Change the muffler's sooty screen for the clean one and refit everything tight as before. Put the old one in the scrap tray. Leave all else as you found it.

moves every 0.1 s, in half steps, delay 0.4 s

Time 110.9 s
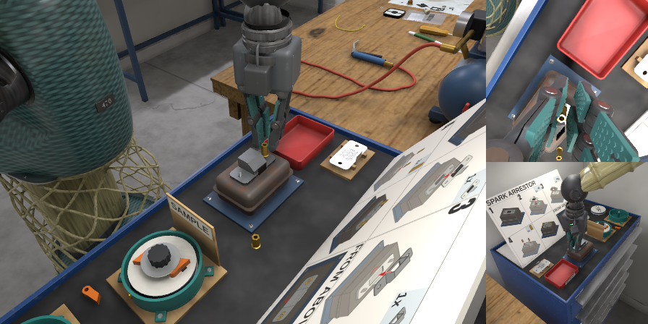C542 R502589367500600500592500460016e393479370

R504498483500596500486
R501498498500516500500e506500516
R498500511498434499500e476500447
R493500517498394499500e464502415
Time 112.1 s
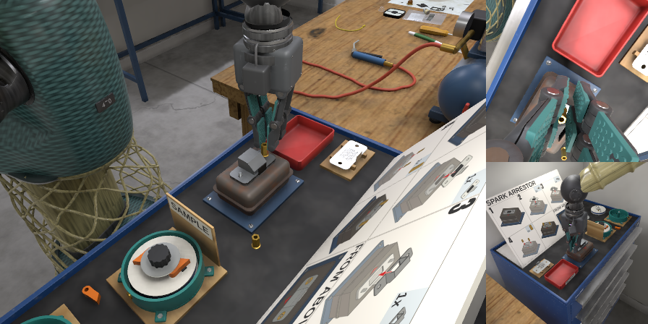C542 R502589367501600499593499462009e394479373

R515500486500612500500e537490591
R510498482501612498500e536494593
R504498483500596500486e531498579
R499498497500518500500e506500516
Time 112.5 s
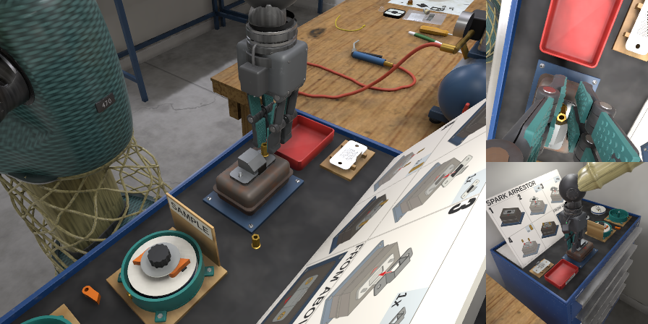C542 R504589365500600500562500421014e398477382

R497500512498434499500
R493500517498394499500e465502417
R488500518500384500500e460508400
R485500514502384501500e460514395
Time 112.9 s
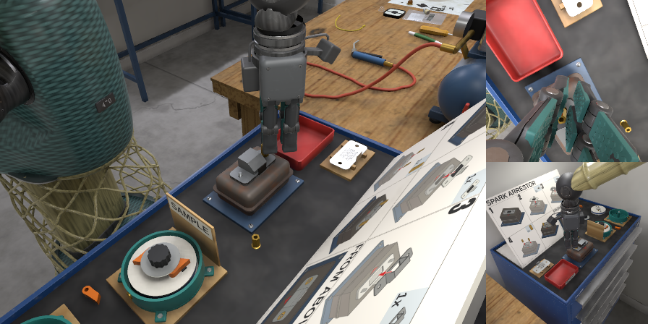C542 R506589363500600500511500401009e403477395

R483500510502394501500e466520401
R489500505502434501500
R497500501502484501510
R506500495502544501505
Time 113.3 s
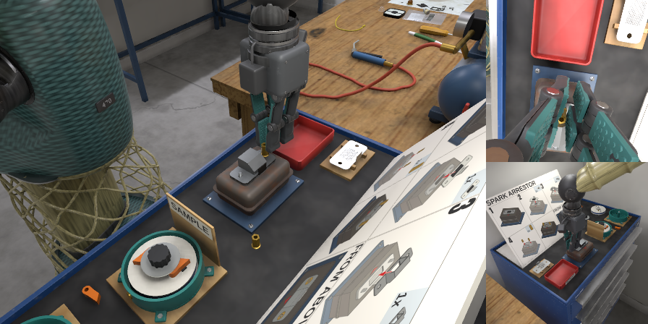C542 R504589366500600499573499432009e398477383

R512500489502590501500e527486570
R515498489500610500500e535486587
R515500486500612500500e537490591
R510498482500612500500e537496591
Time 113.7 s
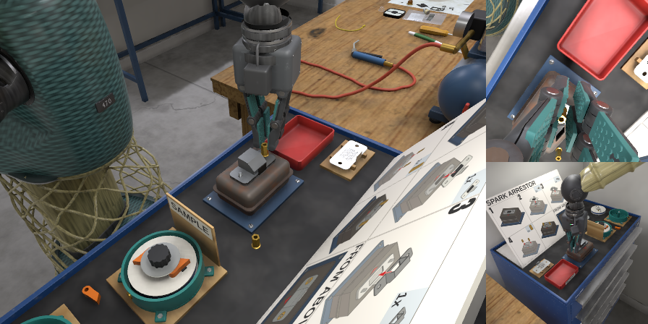C542 R502589367500600500592500460014e393479370

R504498483500596500486e531498579
R501498498498518499500e505498518
R498498511498434499500
R493498517500394500500e466504416
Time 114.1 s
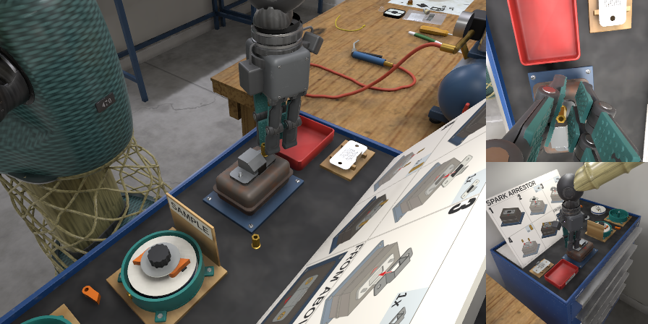C542 R505589364500600500534500406014e400477387

R490498518500386500500e462508404
R484500516500384500500e461514398
R485498511502392501500e465518403
R489498505503434502500e478516436
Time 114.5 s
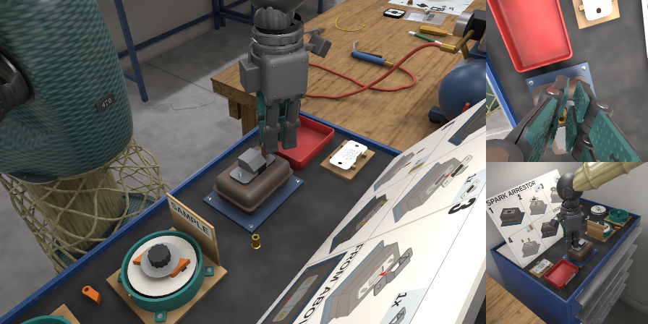C542 R505589364500600499538499407009e402476392

R496498502502476501500e492508473
hold
R500500500
R503500499500508500510
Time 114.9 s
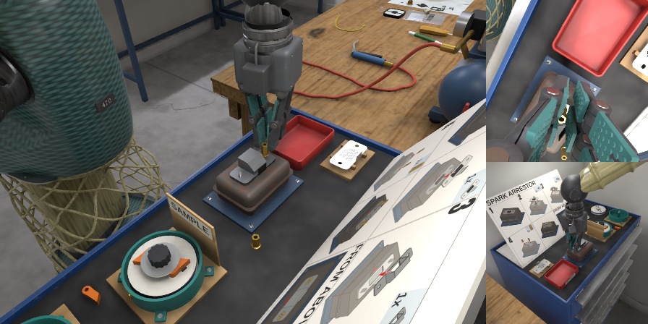C542 R502589367500600499593499462009e394479373

R508500496500548500505
R514500490500590500500e527484577
R517498490500610500500e535486590
R512500486500612500500e537490591
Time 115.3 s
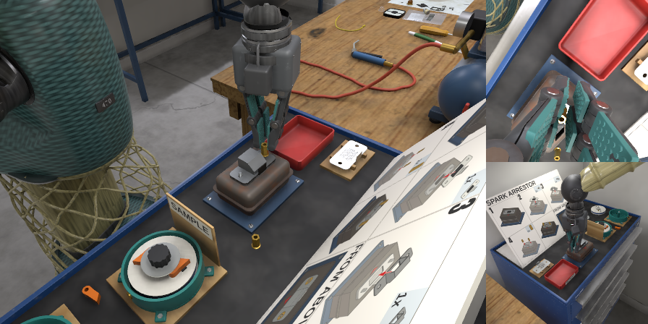C542 R502589367500600500594500466009e393480369

R508500481500612500500e536494593
R504498483500596500486e531498579
R501498498500518500500e506498516
R498498511498434499500
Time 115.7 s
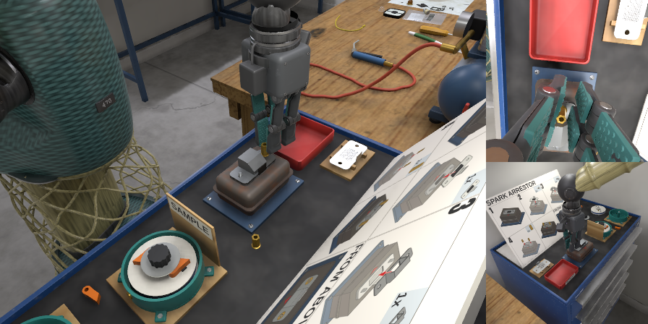C542 R505589364500600500544500410014e400477387

R493498517498394499500e463502416
R488498518500384500500e459508401
R485498514502384501500e461514398
R485498511502394501500e465520403
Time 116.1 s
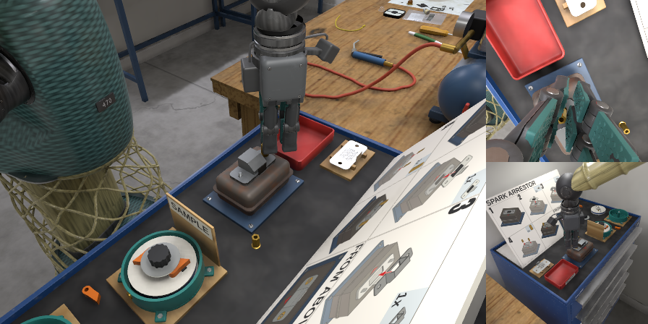C542 R506589363500600500519500402009e403477395

R489498505502434501500
R497498501502484501510
R506498495502544501505
R514498490500590500500e528484573
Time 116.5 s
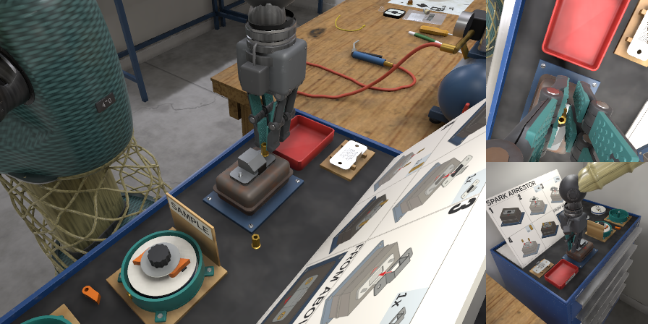C542 R503589367500600499586499449009e396478377

R515500489500610500500e535486587
R515500486500614500500e539490592
R510498482500612500500e537494591
R504498483500596500486
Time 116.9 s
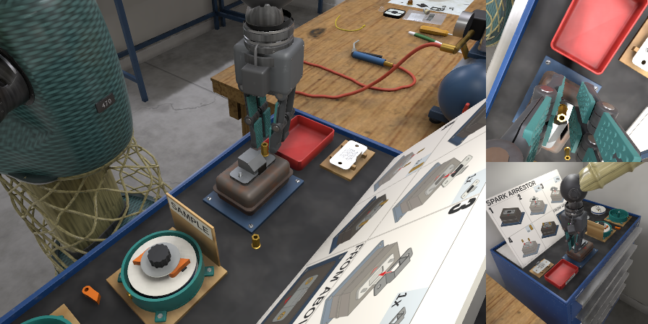C542 R503589366500600500583500445014e394479373

R499500497500518500500
R498500511498434499500e476500450
R493500517498394499500e461502415
R489500516500386500500e461508405
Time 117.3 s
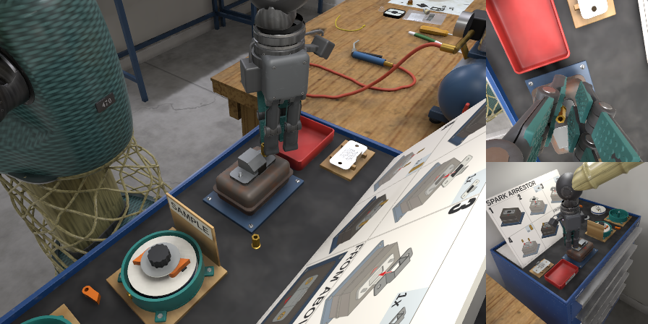C542 R506589363499600500515500401011e402477392

R484500516502384501500e460514400
R485500511502392501500e463518402
R489500505503434499500
R497500501503484499510
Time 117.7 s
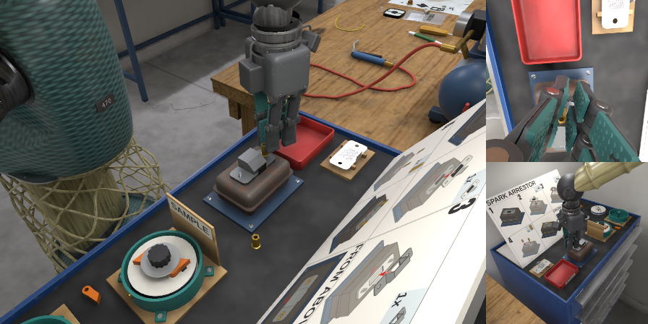C542 R505589365500600499556499417009e400477387

R506500495502544501505
R514500490502590501500e531486575
R517498490502610501500e537486588
R515500486500612500500e539490592
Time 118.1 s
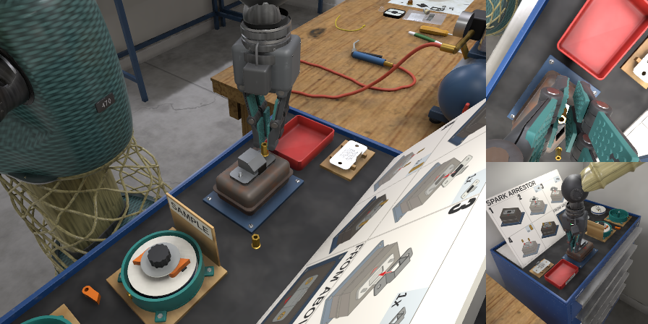C542 R502589367501600500594499465009e393479370

R508498481500612500500e536496593
R504498483500596500486e531500579
R501498498500518500500e506500516
R498498511498434499500e479498449
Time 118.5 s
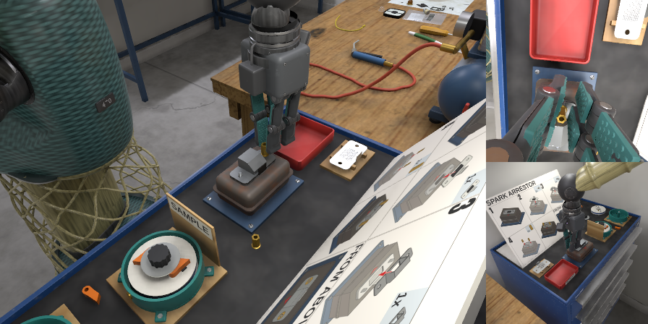C542 R505589365500600500553500415014e398477382

R493498517498394499500e466502416
R490498518500384500500e462508404
R487500515500384500500e461514401
R485500511502394501500e465518403
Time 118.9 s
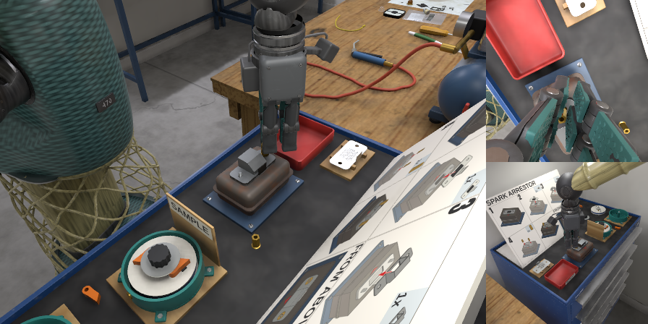C542 R505589363500600500518500402009e403477395

R489498505502434501500e478516434
R496498502502476501500e490508472
hold
R500500500
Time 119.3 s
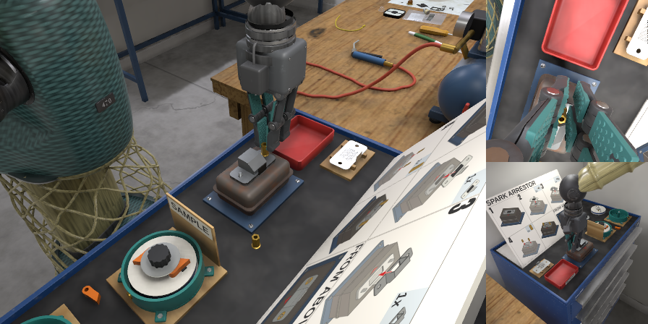C542 R503589367501600499585499448009e396478377

R501500498500508500510
R508500496500546500505
R514500490502588501500e529484574
R517498490500608500500e534486589
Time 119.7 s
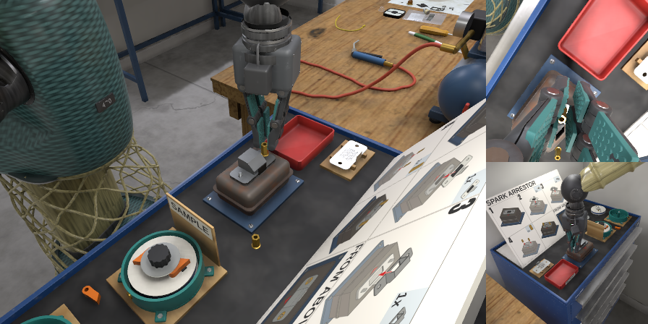C542 R502589367500600499594500466009e393480369

R513500485500612500500e536490593
R508500481500612500500e536494593
R504498483500598500486e531498579
R501498498498518499500e504498515
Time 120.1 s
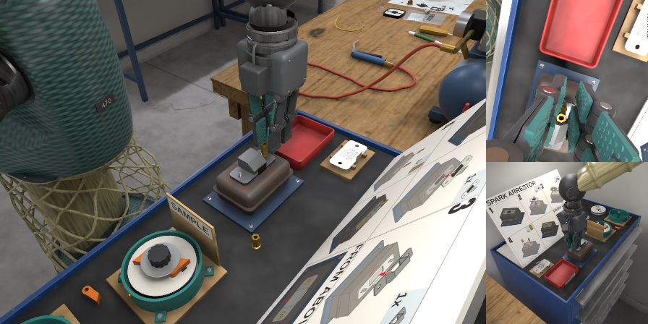C542 R504589366500600500570500429014e396478377

R497498512498432499500
R493498517500392500500e465502417
R489498516500386500500e462510404
R485498514500386500500e459514397
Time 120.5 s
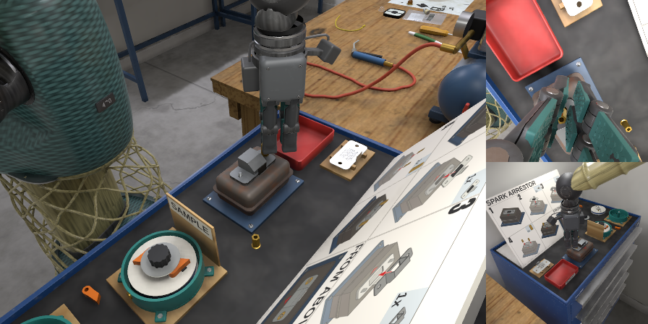C542 R506589363499600500505500400009e404477396

R485498511502394501500e465518403
R489498505502434501500
R497498501502482501510
R505498496502534501505
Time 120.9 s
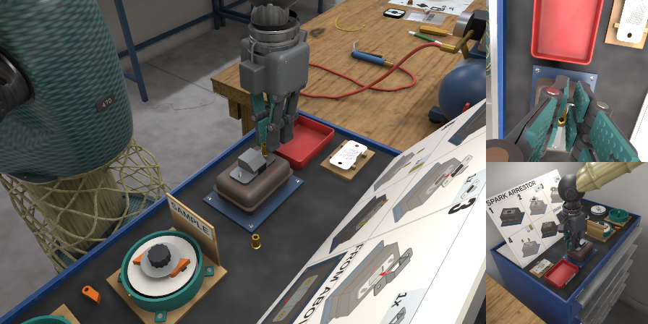C542 R504589367500600498580499440009e396478377

R510498492502574501500e522488559
R513500492500592500500e528488573
R514500490500594500500e530490576
R512500486500594500500e532492578
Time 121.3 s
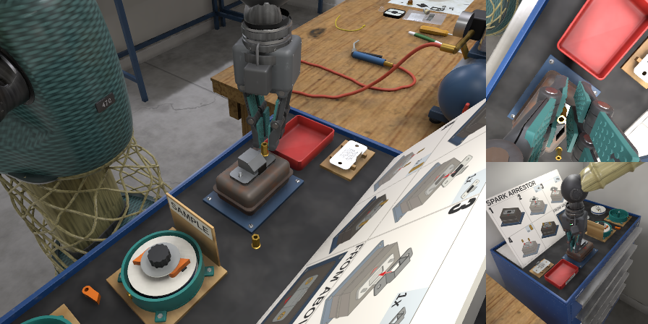C542 R502589367500600500592500461018e393479370

R507498486500586500500e528496573
R503498492500554500500e517498546
R499498497498520499486
hold
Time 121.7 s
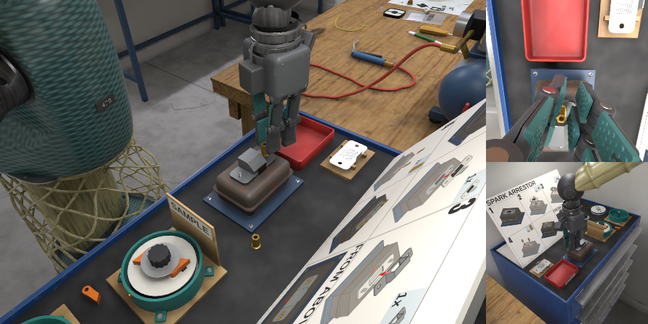C542 R505589364500600500547500412014e399477384

hold
R500500500500498500500
R500500500500492500500
R498500506500460500500
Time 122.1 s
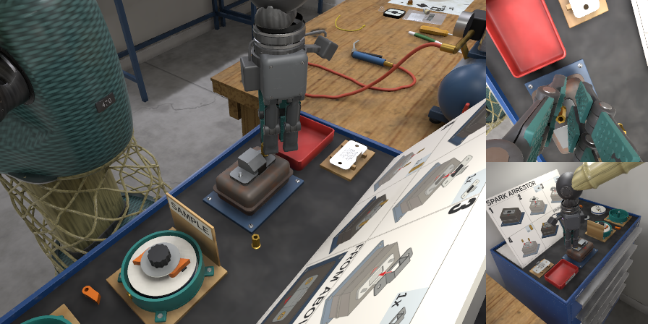C542 R506588363500600500515500401010e403476395

R495500514500424500500e475504437
R493500514500408500500e468506420
R489500512500406500500e467510417
R487500513500406500500e469514418
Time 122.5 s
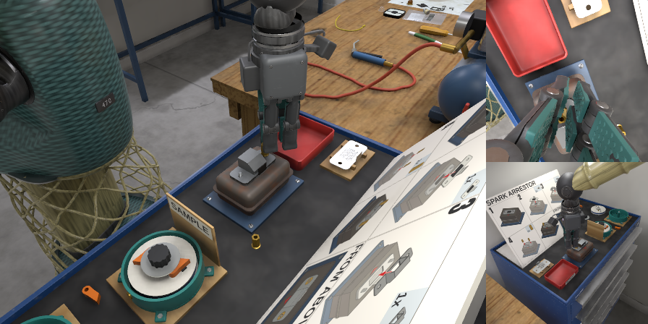C542 R505588364500600499528499404009e401476392

R486498510502412501500e473516423
R491500503502446501500e485512451
R497500501500482500500e495506482
R500494500
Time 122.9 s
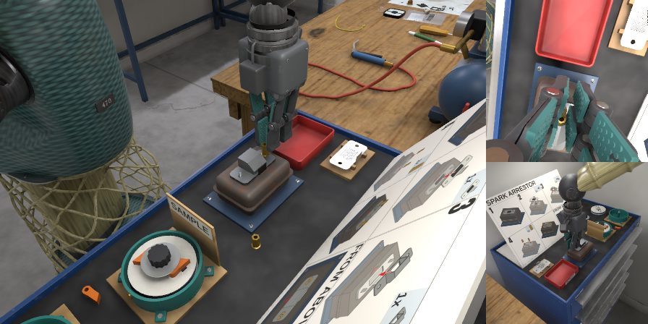C542 R504588366501600499578499437009e396477380

R500490500
hold
hold
hold
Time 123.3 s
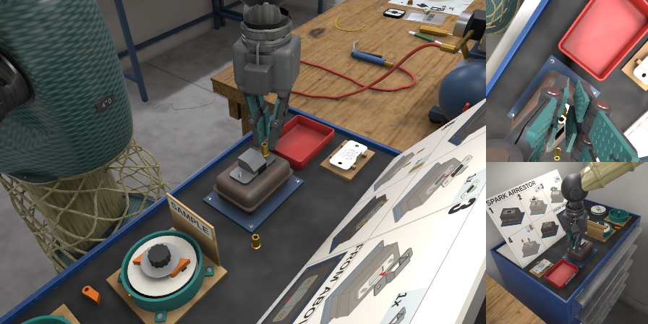C542 R502588367500600500594500466009e393480369

R506482499
R513468495500504500500
R540476484500514500500
R566500470500522500500e560522505
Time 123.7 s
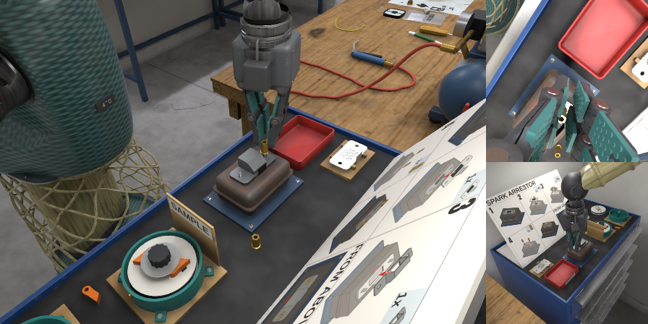C542 R502587367500600500594500466009e392479369

R581534463500526500500e580536499
R577560466500526500500e586542498
R559566475498520499500e572540498
R541562482498514499500
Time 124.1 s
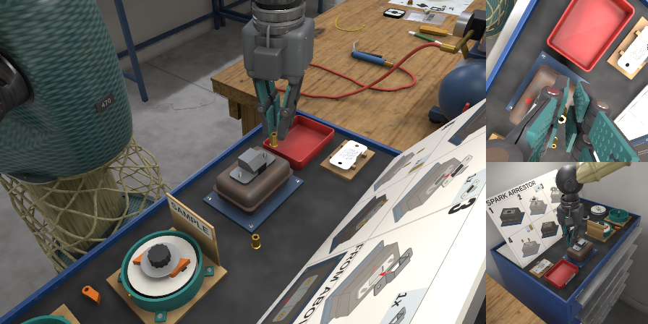C542 R508582365500600500591500459009e394480371

R521556490499508497500
R507550497
R499538502
R499522502
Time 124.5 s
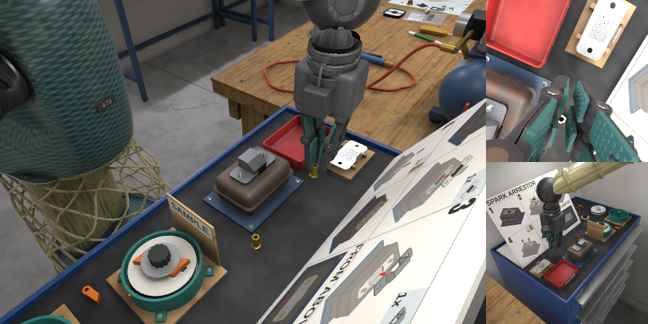C542 R524596358499600500583501444009e414490370

R500510500
hold
hold
R500504500500500500510
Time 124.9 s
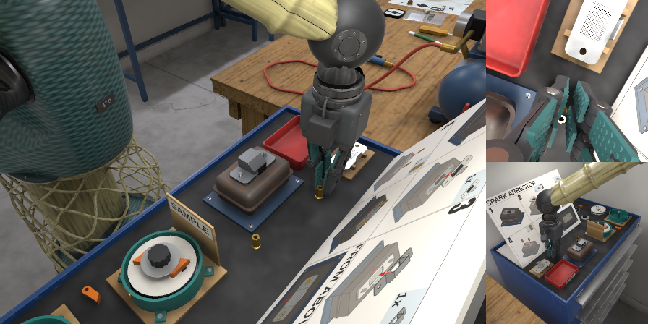C542 R524604357500600500582500443009e417492370

R500504500500500500507
hold
hold
R499486502
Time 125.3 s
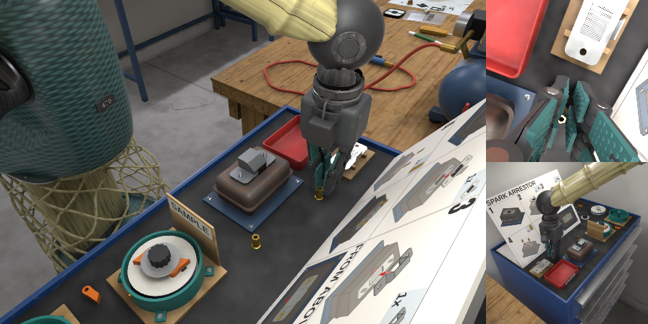C542 R524604357500600500582500443009e418492370

R499466502e487492498
R497446501500496500526e478486497
R491430499500488500500e469482496
R474430502500466500500e455480481
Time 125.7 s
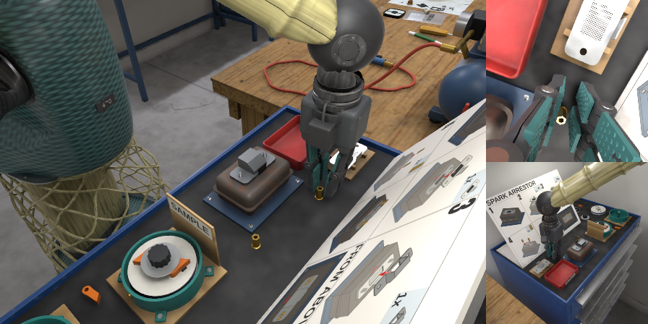C542 R524605357500600500582500443016e418492370

R454440503500436500500e436482456
R440462500500416500500e428492436
R435482499499408502500e428502429
R436496502499408502500e433512425
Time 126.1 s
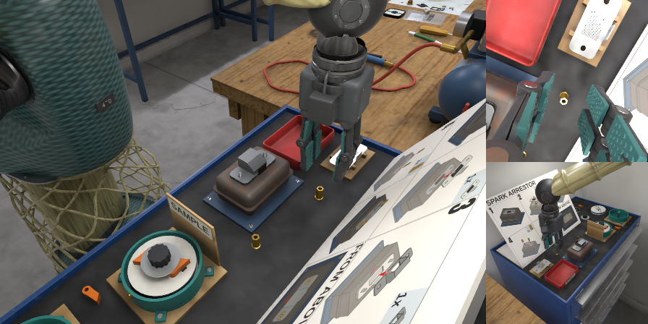C542 R523592357500600500586499449043e413490370

R436500502501408503500e434518423
R438500501502414501500e439520429
R447500500500426500500e447522439
R460500502499442502500
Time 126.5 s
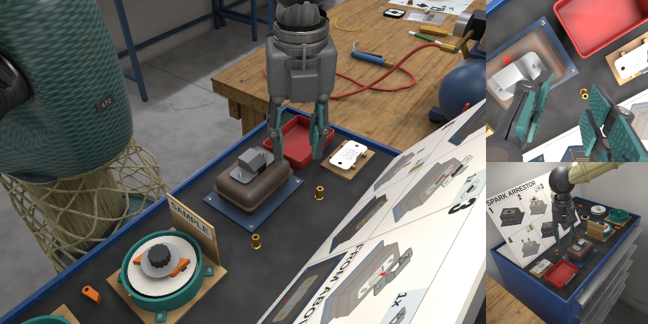C542 R510585357501600499600499510042e398487358

R472502502501458503500
R484504501502476501500
R494502501500490500500
R499500502
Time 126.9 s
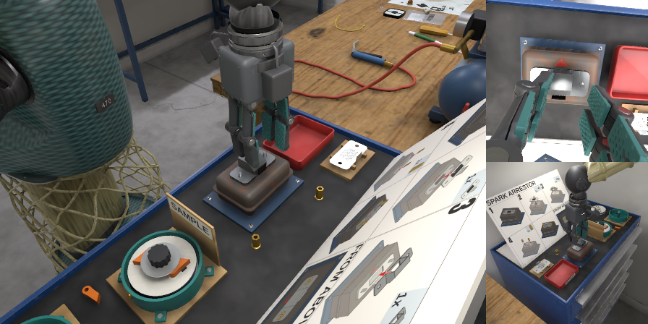C542 R498585357501600500576499565042e384491342

hold
hold
R498514499
R498524499
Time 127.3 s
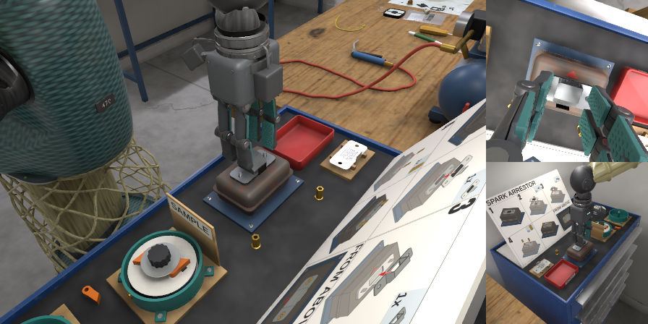C542 R495586357501600500565500576042e381493338

R500522500
R502512501
R501506503
hold
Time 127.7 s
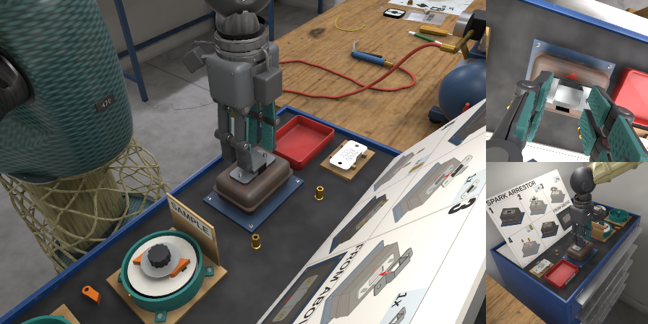C542 R494588357500600500565500576042e381493338

R500500500
R500498500500500500460
R500498500500500500460
R499500502500500500460
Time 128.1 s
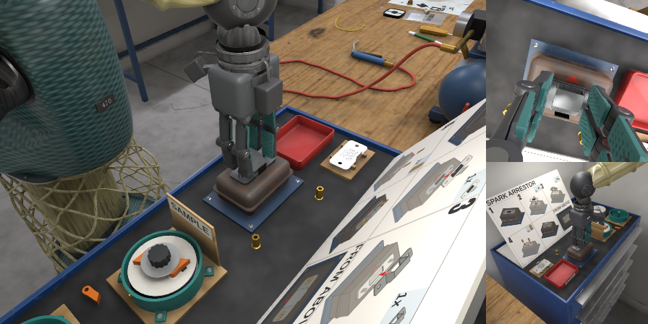C542 R495590357500600500565500576042e382494338

hold
R500496500
R502478501e495500497
R501462503
